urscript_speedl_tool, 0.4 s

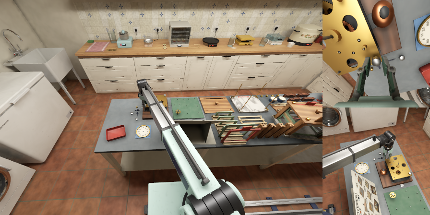R -149 789 760, 0 100 0, -30 0 -95, 31. Base. Head -2 48. Camera 900, 0 74 67, 100 0 0

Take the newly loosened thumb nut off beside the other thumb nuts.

speedl(in_tool([0.000, 0.000, 0.000, 0.01, 0.01, 2.22]), a=5)
rq_move(172)
set_base([0.000, 0.000, 0.000])
set_head([0.00, 0.00])
